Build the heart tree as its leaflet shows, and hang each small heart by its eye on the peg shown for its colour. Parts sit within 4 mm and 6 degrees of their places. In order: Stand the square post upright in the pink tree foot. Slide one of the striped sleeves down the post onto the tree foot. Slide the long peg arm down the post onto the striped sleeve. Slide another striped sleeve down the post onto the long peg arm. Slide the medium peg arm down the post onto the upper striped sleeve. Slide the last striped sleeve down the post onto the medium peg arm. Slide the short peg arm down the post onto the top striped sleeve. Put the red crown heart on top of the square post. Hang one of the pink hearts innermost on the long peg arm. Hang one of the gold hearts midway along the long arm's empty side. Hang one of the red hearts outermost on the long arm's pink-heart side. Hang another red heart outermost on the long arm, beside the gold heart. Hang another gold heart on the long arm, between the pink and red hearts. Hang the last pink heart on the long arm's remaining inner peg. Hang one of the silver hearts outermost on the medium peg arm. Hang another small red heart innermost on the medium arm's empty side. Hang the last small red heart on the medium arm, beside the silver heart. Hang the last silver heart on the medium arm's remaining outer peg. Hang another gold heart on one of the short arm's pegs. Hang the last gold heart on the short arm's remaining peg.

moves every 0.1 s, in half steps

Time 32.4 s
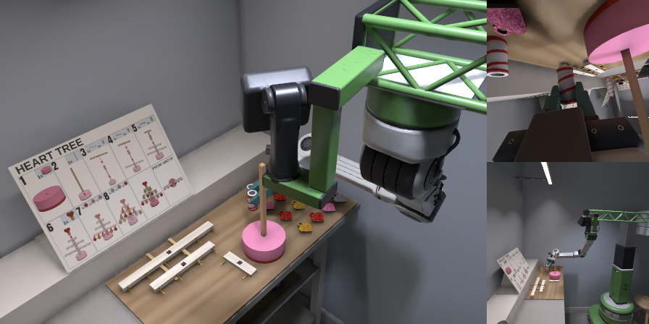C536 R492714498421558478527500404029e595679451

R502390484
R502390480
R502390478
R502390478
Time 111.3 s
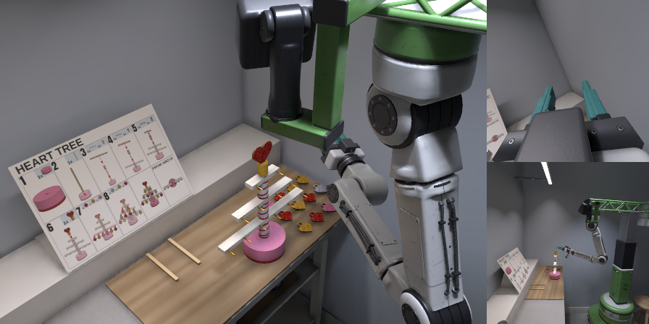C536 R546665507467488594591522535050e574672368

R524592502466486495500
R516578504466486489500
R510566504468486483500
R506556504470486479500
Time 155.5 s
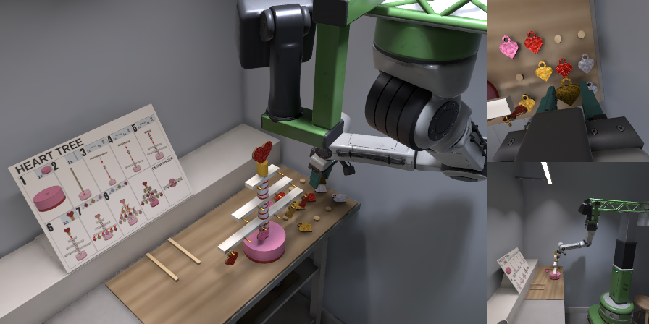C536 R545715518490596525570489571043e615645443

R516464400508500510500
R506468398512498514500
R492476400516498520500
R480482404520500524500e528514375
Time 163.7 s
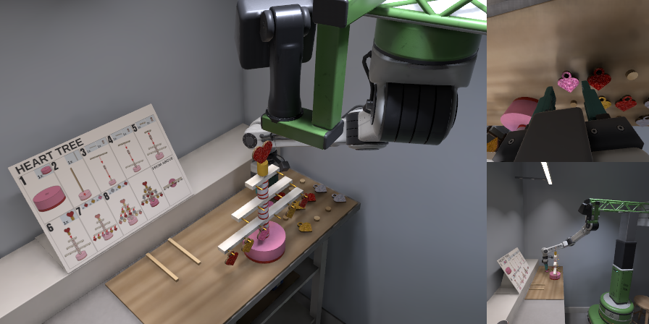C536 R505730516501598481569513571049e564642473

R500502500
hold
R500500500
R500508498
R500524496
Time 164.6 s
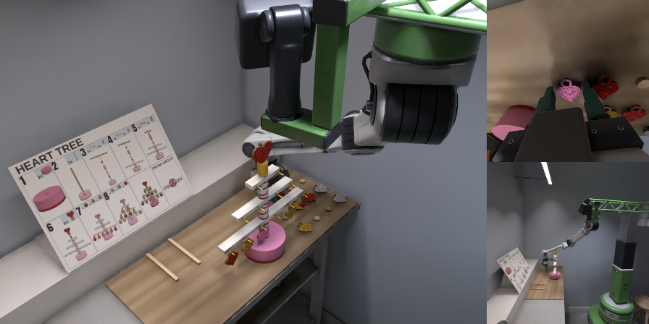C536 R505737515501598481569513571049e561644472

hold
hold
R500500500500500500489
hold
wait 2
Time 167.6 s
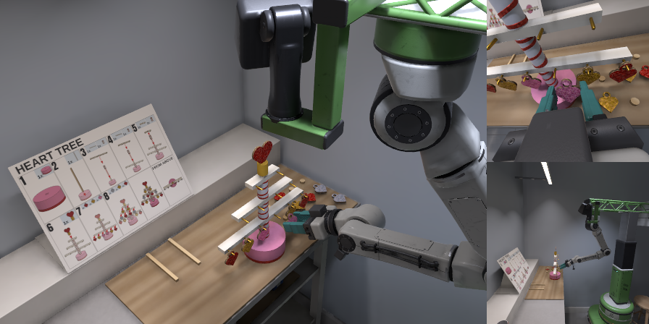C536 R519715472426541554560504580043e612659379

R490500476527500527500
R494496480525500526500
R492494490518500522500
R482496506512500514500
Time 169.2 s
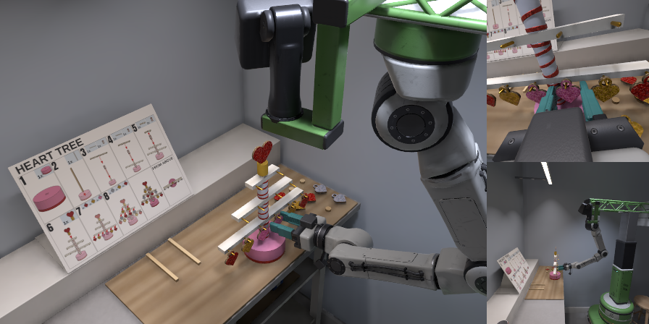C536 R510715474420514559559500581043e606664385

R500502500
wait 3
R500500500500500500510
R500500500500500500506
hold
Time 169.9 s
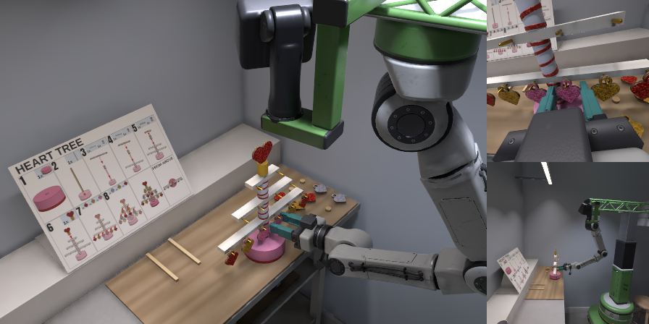C536 R510715474420514559559500580043e606664386

hold
hold
hold
R510498492
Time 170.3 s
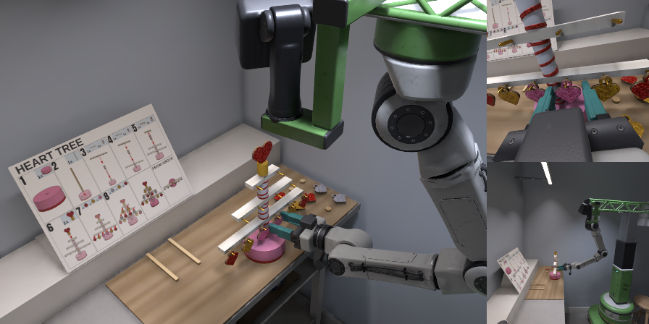C536 R510715474420514559559500580049e606664386

R530498475
R548502479494502492500
R560508505486504480500
R563510533481504472500
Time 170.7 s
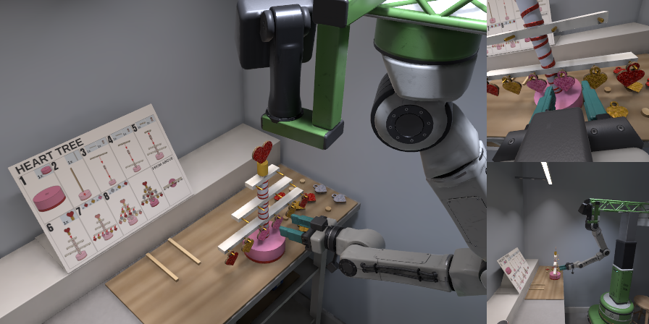C536 R519716472422522559561500580049e612660381

R561512545477506470500
R557512549477506468500
R555512549477506468500
R557512549477506468500
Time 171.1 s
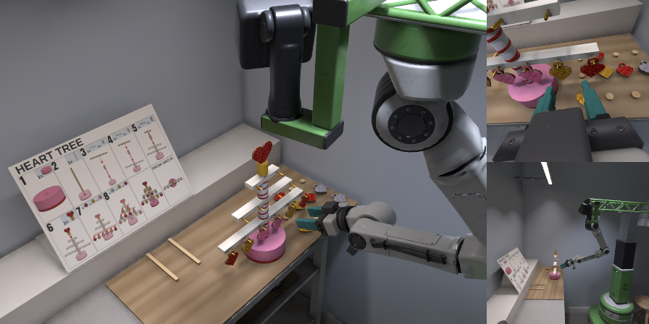C536 R531718482433549556563499577049e617657385

R559510549477506466500
R559510549477506466500
R557510549477506468500
R553510553477506468500
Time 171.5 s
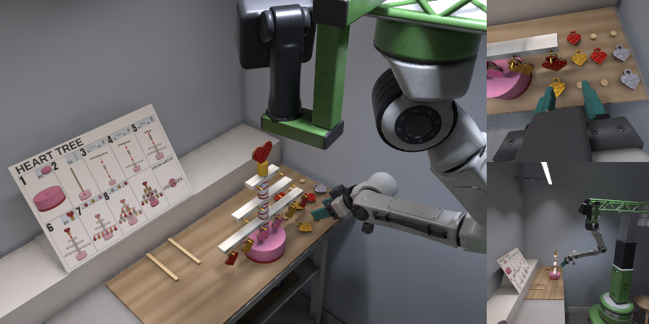C536 R543721491447569549566497575049e621655397

R545510561477506468500
R535508571479506468500
R522506582479506466500
R510506592477506466500e465486637
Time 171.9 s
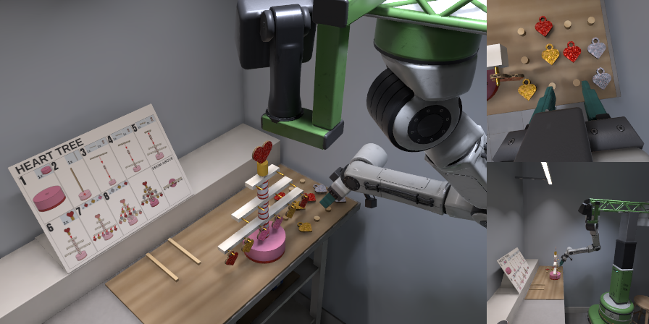C536 R552723507470588536568494573049e619653419

R498506600477506468500e451476649
R492508600481504472500e437470641
R486514592483504474500e428470623
R489522570488504482500
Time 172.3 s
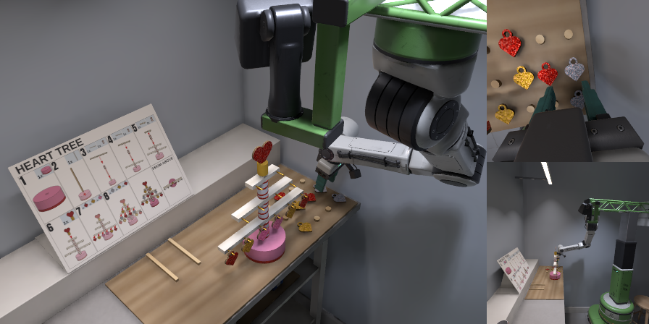C536 R552725526488596523569491572049e607647449

R493530540494502490500
R498526518
R500514504
R502504500
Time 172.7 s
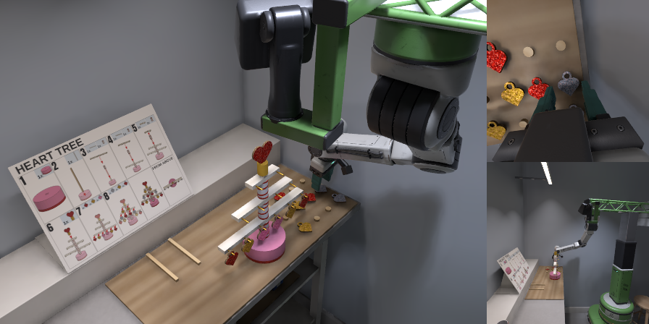C536 R550730534495598519569490571049e600647456

hold
hold
R500516502502500500500
R498530506
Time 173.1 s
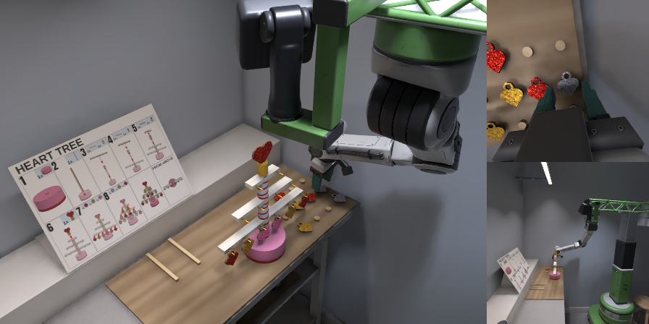C536 R550731534495598520569489571049e600647455

R498534506
R498528506
R500518504
R498506502502500502500
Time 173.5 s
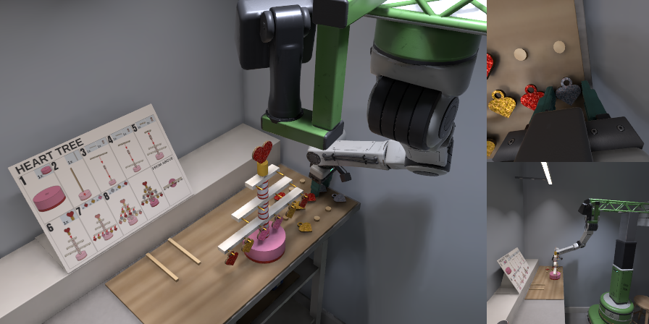C536 R550737535495598520569489571049e596649456

hold
R500500498500500500489
hold
hold
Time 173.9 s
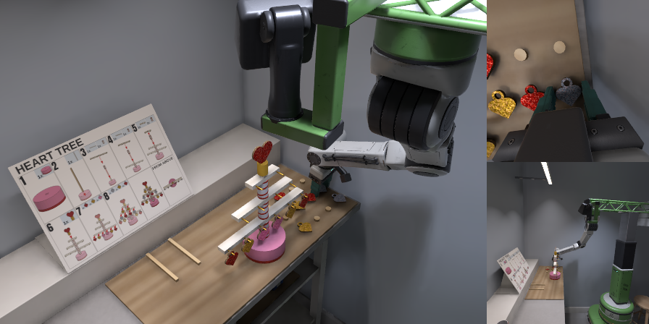C536 R550737535494598520569489571049e597649456

hold
hold
hold
R502494500
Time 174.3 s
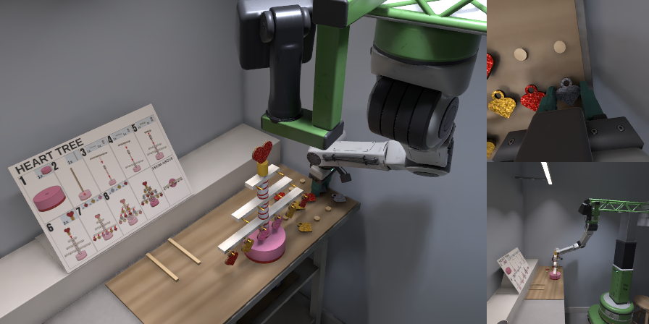C536 R550737535494598520569489571043e597649456

R500474498500500502494
R500452492502500504500
R497434468510500510500
R495424442518500518500
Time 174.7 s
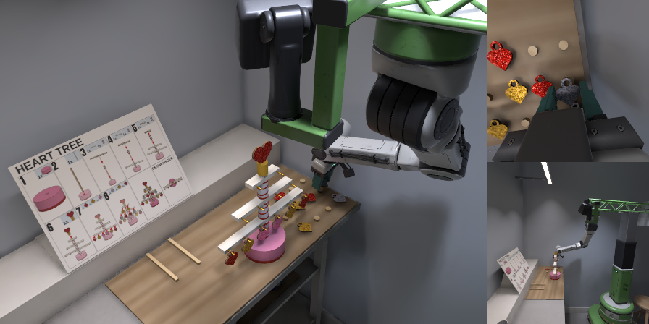C536 R550728532491597524569489571043e604648451

R493426424523500526500
R490430418525500530500
R488432416527500529500
R488432416527500529500
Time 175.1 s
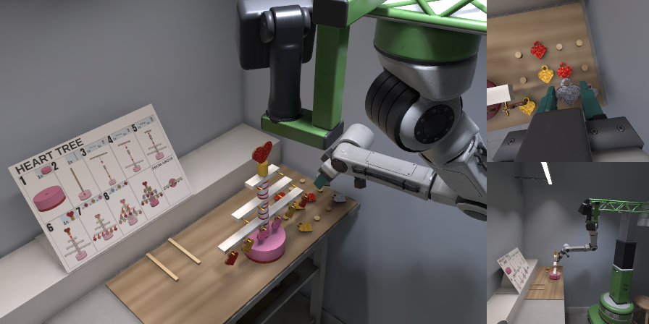C536 R548711513471585544572490568043e616654424

R484436416527498529500e531506369
R480442416527498529500e521500372
R474448416527500529500e507500372
R466454419527500529500e493502372
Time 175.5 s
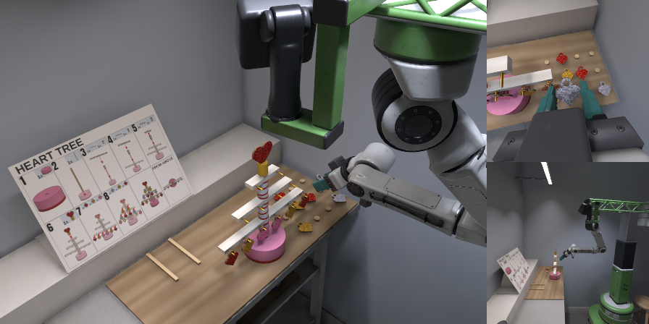C536 R543699495455567559574491566043e620655396

R458462419527498529500e478502374
R452470419527498529500
R446478421527498529500
R438486423527498529500
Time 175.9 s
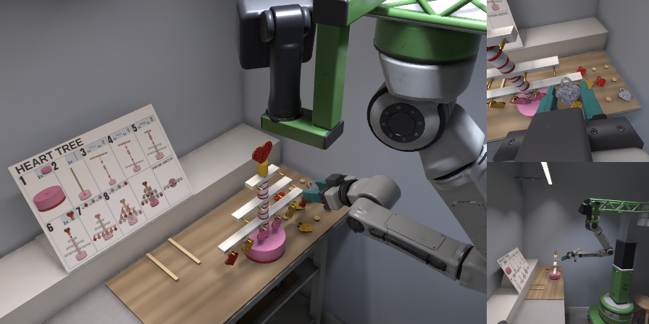C536 R532693479443544570575493565043e612656370

R430496423527500529500
R425502425527500529500
R421506426527498529500
R419508426527498529500
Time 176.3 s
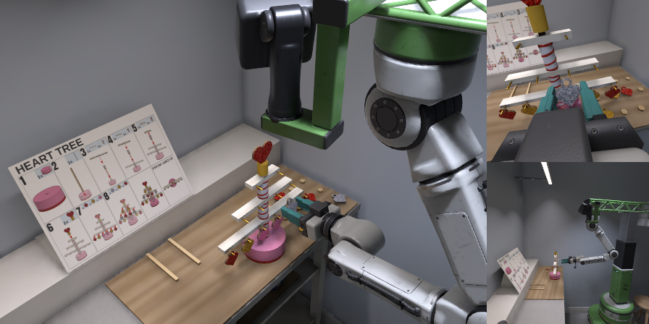C536 R516693463437516576577497564043e593657350

R417512426527498529500
R419512428527498527500
R425510435525500526500
R433508447522500522500
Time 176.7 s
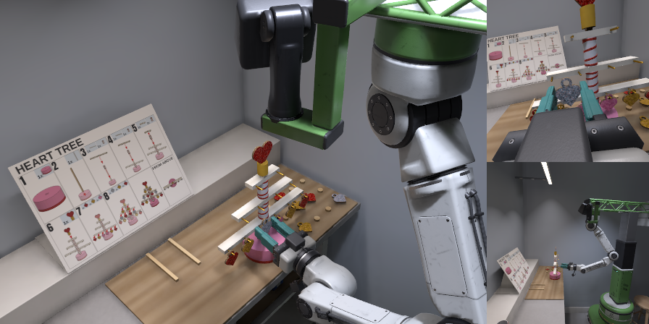C536 R499696449437489577577499563043e577658343

R447506475514498516500
R462502503
R480502510
R494500504500500500500
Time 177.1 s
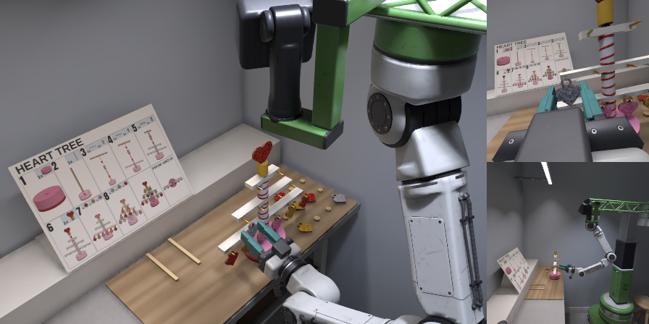C536 R492696448437483576577500564043e571662346

hold
hold
R494500508
R486500514
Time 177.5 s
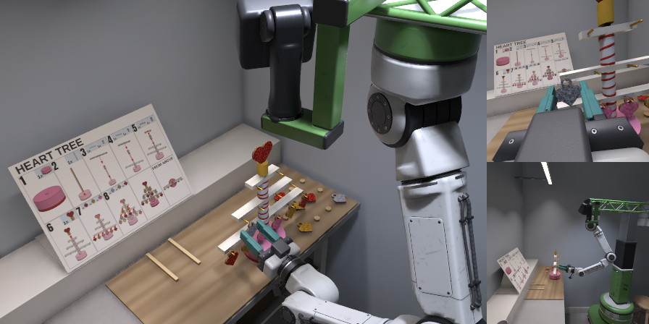C536 R491696449437482576577500564043e571662347

R484500516
R484500514
R488500510
R492500508
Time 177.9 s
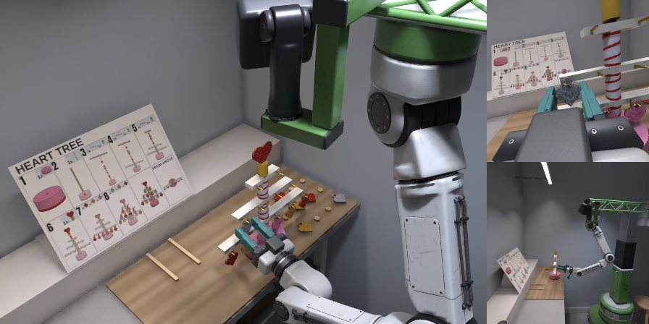C536 R488696452437482576577500564043e568664349

hold
R500502502
R500502500
hold
hold
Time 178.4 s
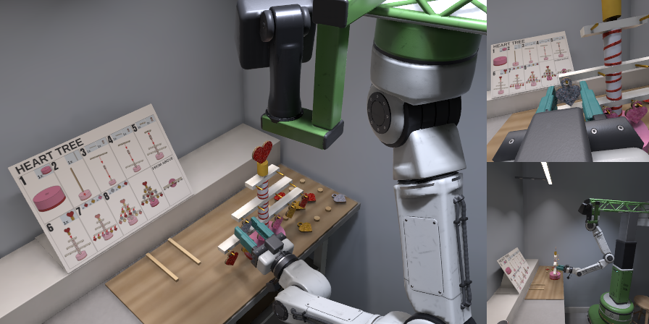C536 R488697452437482576577500564043e568664350

hold
R500500500500500500510
R500500500500500500506
hold
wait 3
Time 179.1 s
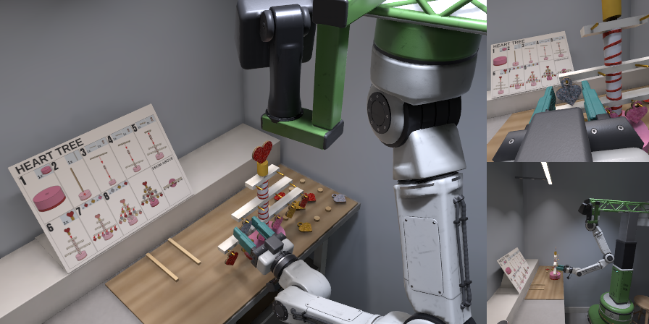C536 R488697452437482576577500564049e568664350

R510500492
R528498477
R550488483494500494500
R566474509486498486500
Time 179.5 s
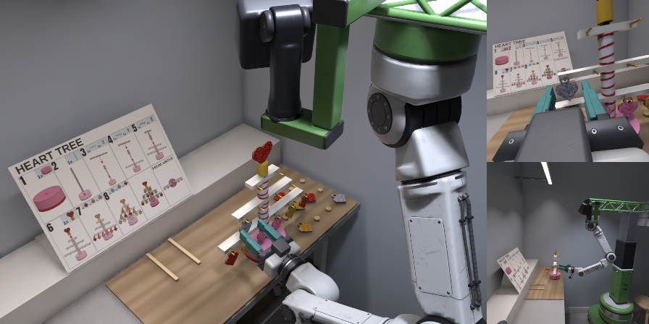C536 R494696449437485576577500564049e572661346

R575462537478498480500
R575456555474498479500
R575454561474498477500
R575454563474496477500
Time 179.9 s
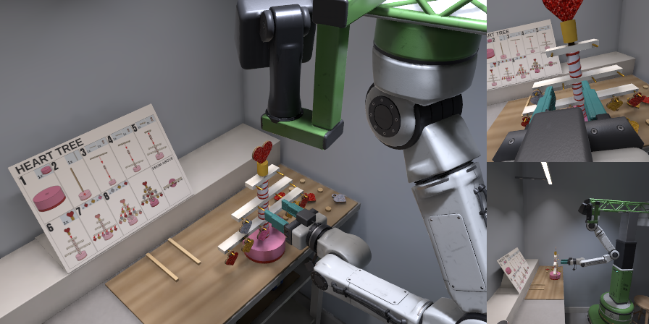C536 R510687459434509575575500566049e589656346

R573456563474498477500
R571458563472498477500
R567462563472498477500
R561470563471498475500
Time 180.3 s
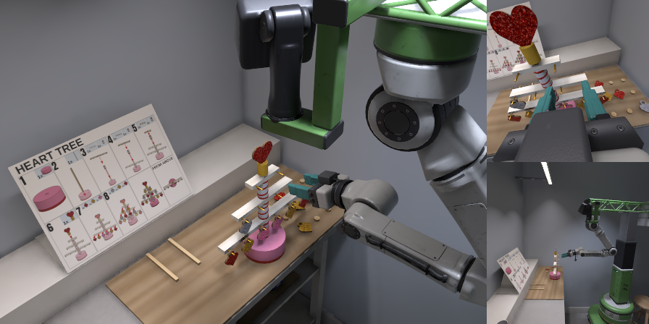C536 R525678472436535569574501568049e612653364

R549484563471498475500
R539496563471496475500
R529508561471496475500
R521518562471498475500
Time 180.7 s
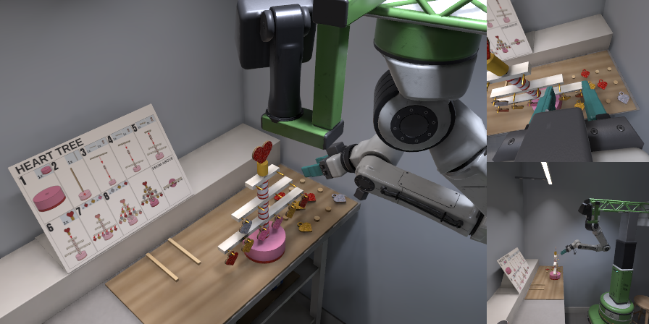C536 R534676484442557558572503570049e626649391

R511528562471498475500
R501538560471498475500
R489548558473496475500e483484636
R479558558473496475500e456500625
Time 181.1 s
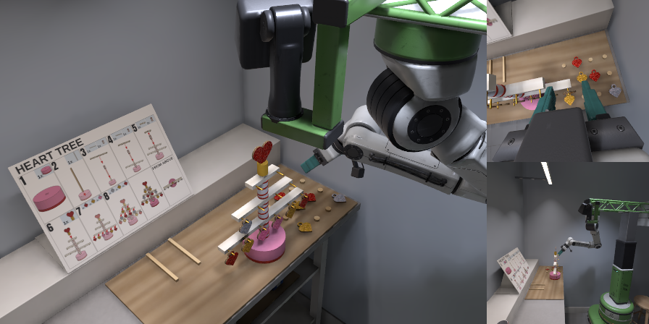C536 R535685499454580540571505571049e626646420

R471568559473496475500e430518609
R463576555471496475500
R461580555471496475500
R461580557473498475500
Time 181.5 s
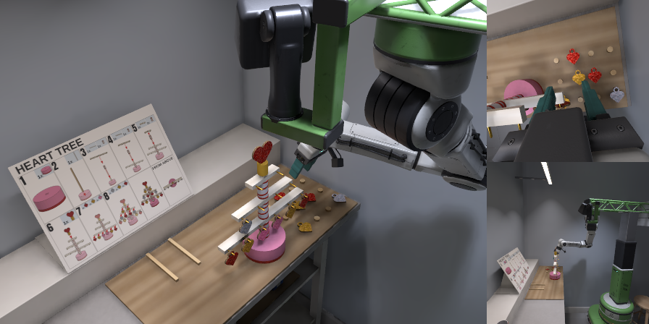C536 R529699510468592522570507571049e611647445

R461580555473496475500
R461580555473496475500
R463576553478496478500
R467574543482498482500
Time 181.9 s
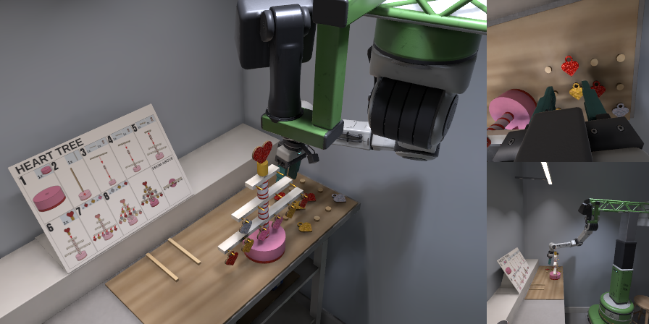C536 R519718523486599499569510572049e589643466

R479564528488498486500
R490552514494498492500
R498532504
R500514500
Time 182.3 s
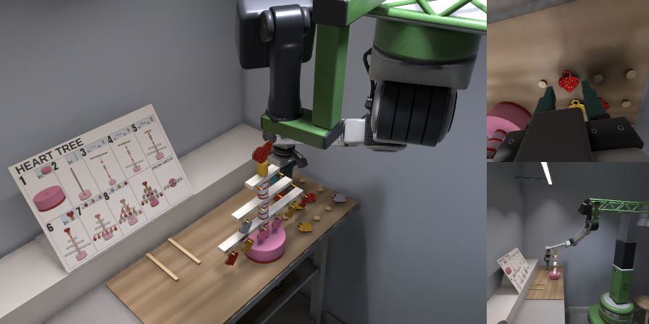C536 R516729527493599492569511572049e575642471

hold
hold
R500516500
R500532500500502500500
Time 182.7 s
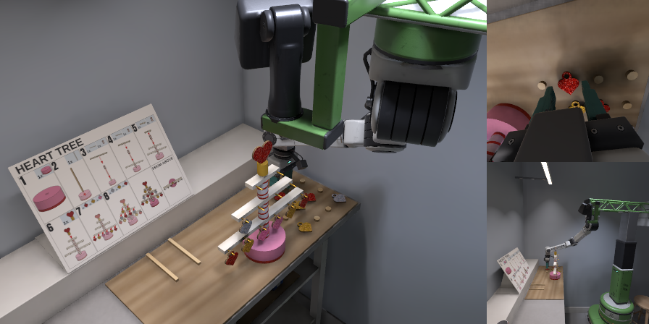C536 R516730527493599492569511572049e574643471

R498536498
R498528498
R498516498502500500500
hold
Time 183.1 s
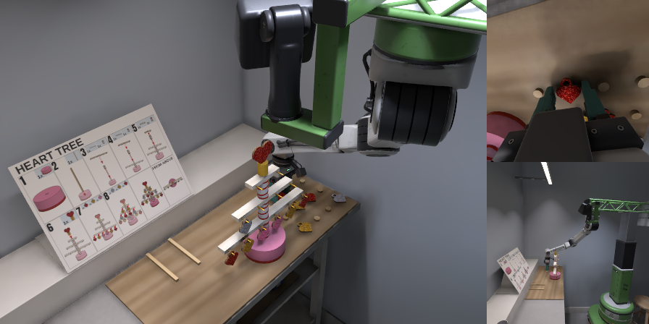C536 R515737526493599493569510571049e571645470

R502500500
R502500500500500500489
hold
hold
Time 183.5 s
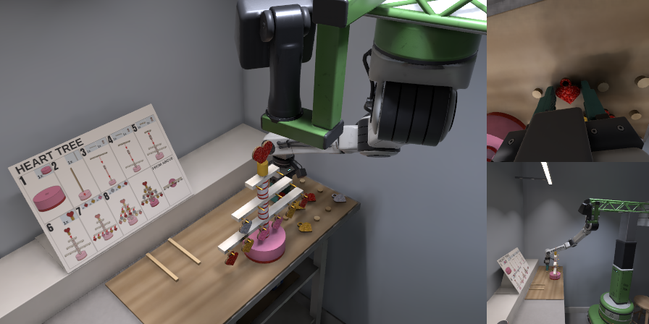C536 R516737526493599493569510571044e571645470

hold
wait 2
R500496500500500500494
R500476498
R504452496502500504500
